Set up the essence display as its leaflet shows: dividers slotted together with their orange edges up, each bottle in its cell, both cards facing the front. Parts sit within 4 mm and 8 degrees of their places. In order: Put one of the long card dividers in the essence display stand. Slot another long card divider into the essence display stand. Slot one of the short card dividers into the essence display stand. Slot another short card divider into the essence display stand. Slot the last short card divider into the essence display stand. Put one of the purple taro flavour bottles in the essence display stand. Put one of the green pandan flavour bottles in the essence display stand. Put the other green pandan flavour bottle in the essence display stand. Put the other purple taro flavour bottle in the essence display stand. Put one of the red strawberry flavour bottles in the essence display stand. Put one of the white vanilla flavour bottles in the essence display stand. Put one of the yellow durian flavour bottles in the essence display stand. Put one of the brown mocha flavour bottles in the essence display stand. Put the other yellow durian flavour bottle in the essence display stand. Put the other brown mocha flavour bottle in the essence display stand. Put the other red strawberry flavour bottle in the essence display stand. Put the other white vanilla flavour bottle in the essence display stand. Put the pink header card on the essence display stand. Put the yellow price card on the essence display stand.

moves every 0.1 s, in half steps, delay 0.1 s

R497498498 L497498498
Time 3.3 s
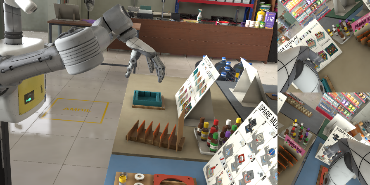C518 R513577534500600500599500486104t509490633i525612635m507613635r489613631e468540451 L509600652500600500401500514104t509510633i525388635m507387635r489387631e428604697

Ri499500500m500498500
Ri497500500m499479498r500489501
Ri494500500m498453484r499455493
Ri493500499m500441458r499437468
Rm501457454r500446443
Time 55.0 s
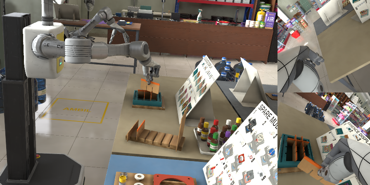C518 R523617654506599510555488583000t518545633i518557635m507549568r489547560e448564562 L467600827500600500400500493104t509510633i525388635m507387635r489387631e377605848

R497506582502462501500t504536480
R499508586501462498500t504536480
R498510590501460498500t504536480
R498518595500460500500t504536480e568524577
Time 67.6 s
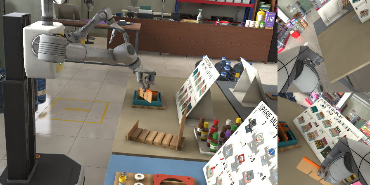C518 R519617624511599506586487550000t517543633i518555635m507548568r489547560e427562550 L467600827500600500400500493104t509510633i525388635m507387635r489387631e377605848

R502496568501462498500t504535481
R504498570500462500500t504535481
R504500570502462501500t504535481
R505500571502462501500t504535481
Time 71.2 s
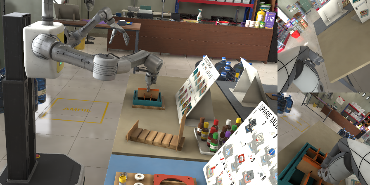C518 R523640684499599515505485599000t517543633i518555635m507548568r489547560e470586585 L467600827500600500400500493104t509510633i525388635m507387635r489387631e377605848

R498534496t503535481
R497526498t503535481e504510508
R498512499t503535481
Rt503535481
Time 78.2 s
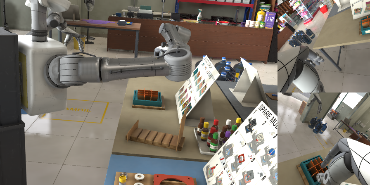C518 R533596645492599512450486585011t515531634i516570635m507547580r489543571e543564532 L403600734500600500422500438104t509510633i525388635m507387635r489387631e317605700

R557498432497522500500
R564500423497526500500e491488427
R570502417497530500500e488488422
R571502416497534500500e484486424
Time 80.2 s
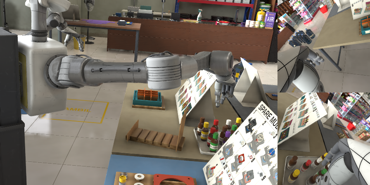C518 R600613568499600502563499578017t515527634i516574635m507547580r489543571e526559481 L403599734500600500422500438104t509510633i525388635m507387635r489387631e317605701

R539576454498526499500
R525576469498522499500
R512562487498514499500
R504548495498508499500e507512508
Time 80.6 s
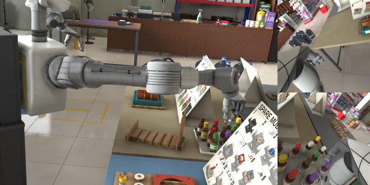C518 R608628559499600501576500565017t515527634i516574635m507547580r489543571e526564481 L403599734500600500422500438104t509510633i525388635m507387635r489387631e317605701

R498524499498504499500
hold
hold
hold
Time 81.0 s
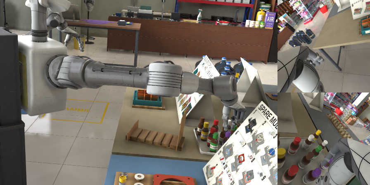C518 R608632559499600500577500563017t515527634i516574635m507547580r489543571e527564482 L403599734500600500422500438104t509510633i525388635m507387635r489387631e317605701

hold
hold
R499500502
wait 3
R497516500
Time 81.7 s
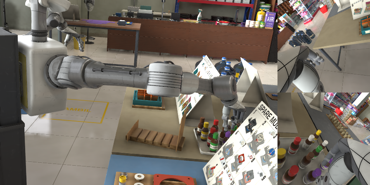C518 R608633559499600500577500563017t515527634i516574635m507547580r489543571e527564482 L403599734500600500422500438104t509510633i525388635m507387635r489387631e317605701

R497532500500502497500t500503500i500499500
R497542500t501506500i500496500
R498536499t501506500
R498522499t501505500i500496500
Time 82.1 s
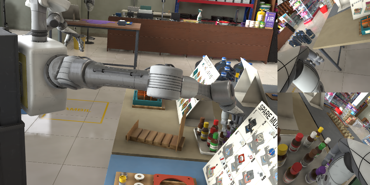C518 R608640559500600500578500563011t515532634i516571635m507547580r489543571e528567482 L403600734500600500422500438104t509510633i525388635m507387635r489387631e317605701

Rt501504500i500496500
R498498499t501504500i500496500
R498494499t500499500i500495500
R498478499t500504499i500496499r500500499
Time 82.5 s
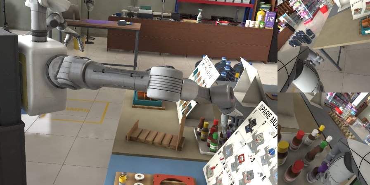C518 R608641559501600500578500563007t516534635i516569636m507547580r489543571e528568482 L403599734500600500422500438104t509510633i525388635m507387635r489387631e317605701

R498458499t501510497i502491497m500500497r500500497
R498434499t502517495i502488496
R497420500t501515495m500500496r500500497
R491418506t502515495i502487496m500500497r500500497
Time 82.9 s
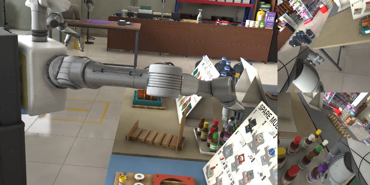C518 R608630559501600500578499563005t516536634i517568635m507548577r489543568e526563481 L403599734500600500422500438104t509510633i525388635m507387635r489387631e317605701

R482422514t501514496m500500497r500500497
R464432533t501514496m500500497r500500497
R446440554500498500500t501514496m500500497r500501497
R432452569t501514496m500500497r500501497
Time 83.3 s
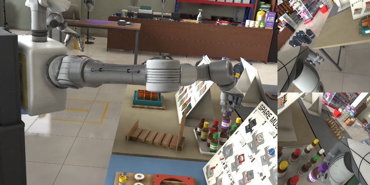C518 R602616566501600500578499563005t516536634i517568635m507548573r489544565e525559481 L403599734499600500422500438104t509510633i525388635m507387635r489387631e317605701

R429462577t501514496m500500497r500501497e514490525
R429470584500498503500t501514496m500500497
R430474585t501514496m500500497r500501498
R431480588t501514496m500501498
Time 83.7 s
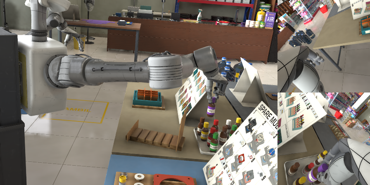C518 R588609583500600500577500564005t516536634i517568635m507548569r489545561e528558486 L403600734499600500422500438104t509510633i525388635m507387635r489387631e317605701

R432482589500498500500t501514496m500501498r500502499
R434484591t501514496
R436486592500496500500t501514496e531504570
R437488593t502514496e531504577
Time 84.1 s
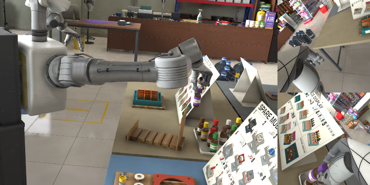C518 R574606602501600500576500565006t516536634i517568635m507549567r489547560e535560498 L403600734499600500422500438104t509510633i525388635m507387635r489387631e317605701

R439490594e529504583
R441494595502498501500
R443494595
R447496597500498500500
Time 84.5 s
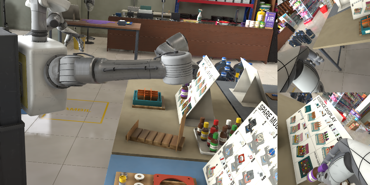C518 R563605622500600500575500566006t516536634i517568635m507549567r489547560e540561515 L403600734499600500422500438104t509510633i525388635m507387635r489387631e317605701

R448498598500498500500
R450500600e509508603
R450500600501498498500e502504606
R453500599501496498500e496504604
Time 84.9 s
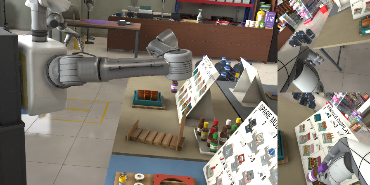C518 R553605643500600499575500566006t516536634i517568635m507549567r489547560e542562536 L403600734499600500422500438104t509510633i525388635m507387635r489387631e317605700

R454504600e490510609
R459506601e484510607
R460508602503498500500e477508610
R462510603
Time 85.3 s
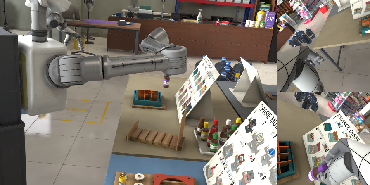C518 R544607665500600499573501568006t516536634i517568635m507549567r489547560e539563558 L403600734499600500422500438104t509510633i525388635m507387635r489387631e317605700

R465512603
R467516602501498498500
R470520602
R473526602e444516600
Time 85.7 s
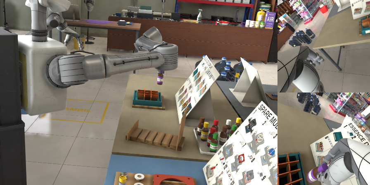C518 R538610687500600499573501569006t516536634i517568635m507549567r489547560e531566580 L403600734499600500422500438104t509510633i525388635m507387635r489387631e317605700

R477530597
R482538586504498498500
R489544569
R495544544
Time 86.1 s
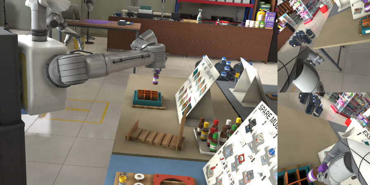C518 R534618705500600499572501569006t516536634i517568635m507549567r489547560e520571597 L403600734500600500422500438104t509510633i525388635m507387635r489387631e317605700

R499538519
R500522503
hold
hold
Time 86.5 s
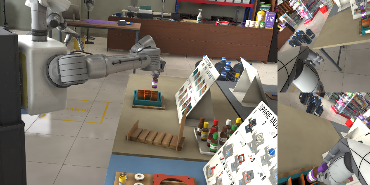C518 R533624708500600500572500569006t516536634i517568635m507549567r489547560e518575600 L403600734500600500422500438104t509510633i525388635m507387635r489387631e317604700

hold
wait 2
R502498494
hold
hold
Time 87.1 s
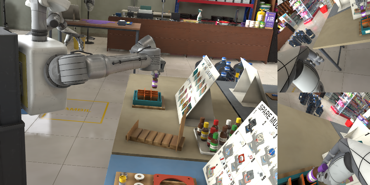C518 R534624708501600500572499569006t516536634i517568635m507549567r489547560e518575599 L403600734500600500422500438104t509510633i525388635m507387635r489387631e317605700

hold
R498506493
R496516492
R497528490502500501500
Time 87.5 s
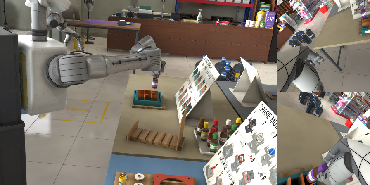C518 R533625708501600500572499569006t516536634i517568635m507549567r489547560e519576599 L403600734500600500422500438104t509510633i525388635m507387635r489387631e317605700

R499536494
R501548496e496528502
R500554497e493528502
R498548496e494526505
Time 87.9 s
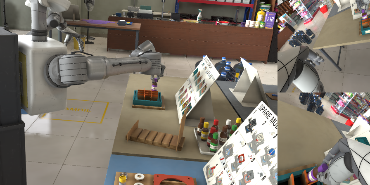C518 R533633707500600501572499569006t516536634i517568635m507549567r489547560e519581598 L403600734500600500422500438104t509510633i525388635m507387635r489387631e317605700

R498536499t502511497i501490497
R500522497t500504499i500497499
R500510497t500499500i500501500
hold
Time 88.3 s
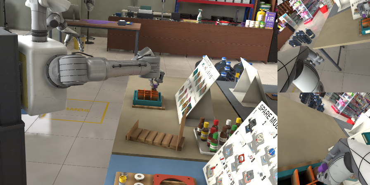C518 R533640707500600501572499569007t516536634i517569635m507549567r489547560e518584599 L403600734500600500422500438104t509510633i525388635m507387635r489387631e317605701

Rt500499500
Rt500499500i500501500
Rt499497500i500503500
Rt499493500i500506500m500499504r500499503
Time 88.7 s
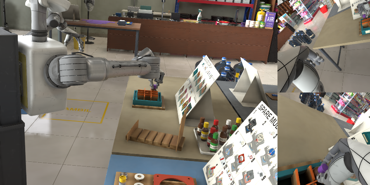C518 R533641707500600501572499569010t516533635i517570635m507549567r489547560e518584599 L403600734500600500422500438104t509510633i525388635m507387635r489387631e317605701

R500498497i500504500m500498507r500499506
Rt499496500m500499509r500499506
R500492497i500499500m500499508r500499506
R500476497i499499500r500498505
